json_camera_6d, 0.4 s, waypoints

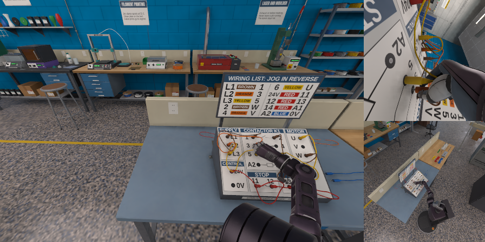R 376 125 679, 9 -32 94, -94 -33 -2, 0, tips 8 31 104, 13 49 106, 5 38 53, -9 36 47, -19 35 43. Base. Head -43 35. Camera 670, 0 -82 -57
{"arm": {"position": [0.376, 0.125, 0.679], "rotation": [-0.315, 0.888, 0.335, -0.945, -0.327, -0.021], "gripper": 0.000, "thumb": [0.008, 0.031, 0.104], "index": [0.013, 0.049, 0.106], "middle": [0.005, 0.038, 0.053], "ring": [-0.009, 0.036, 0.047], "little": [-0.019, 0.035, 0.043]}, "base": [0.000, 0.000, 0.000], "head": [-0.755, 0.612]}

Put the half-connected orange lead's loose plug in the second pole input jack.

{"arm": {"position": [0.377, 0.118, 0.666], "rotation": [-0.319, 0.915, 0.247, -0.944, -0.330, 0.005], "gripper": 0.017, "thumb": [0.013, 0.019, 0.105], "index": [0.012, 0.060, 0.106], "middle": [0.005, 0.036, 0.060], "ring": [-0.008, 0.034, 0.052], "little": [-0.018, 0.033, 0.050]}, "base": [0.000, 0.000, 0.000], "head": [-0.752, 0.613]}
